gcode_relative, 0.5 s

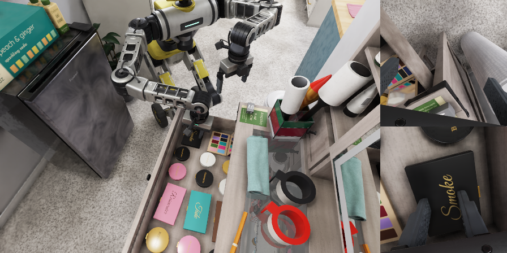R 501 -214 663, -7 -7 -100, -71 -69 10, 36. L 464 -27 825, 0 0 -100, 0 100 0, 110. Camera 895 -458 1397, -49 28 -83, 50 86 -1

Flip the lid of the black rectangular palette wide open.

T1 G91 G1 X1.6 Y1.8 Z9.0 A0.0 B0.0 C0.0 S36.0
